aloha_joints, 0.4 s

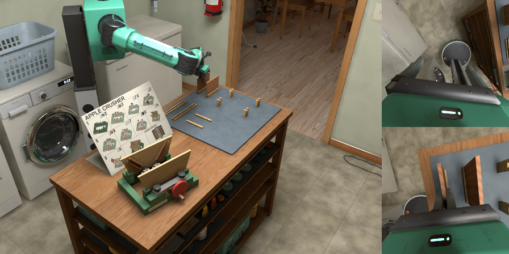R joints 75 37 -102 105 -120 57 38, 576 -96 86, 27 22 -94, 64 -77 0, 8. L joints 107 68 -76 137 -63 105 -107, 352 280 429, -1 0 -100, 0 -100 0, 110. Torso joints 790. Base. Camera 69 -2018 1138, 18 80 -58, 98 -22 0
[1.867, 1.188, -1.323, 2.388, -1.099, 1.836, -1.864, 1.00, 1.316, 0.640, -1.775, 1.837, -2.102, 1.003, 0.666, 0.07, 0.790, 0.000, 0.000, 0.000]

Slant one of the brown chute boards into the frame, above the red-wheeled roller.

[1.868, 1.188, -1.322, 2.388, -1.097, 1.837, -1.864, 1.00, 1.354, 0.646, -1.780, 1.857, -2.072, 1.016, 0.668, 0.00, 0.789, 0.000, 0.000, 0.000]
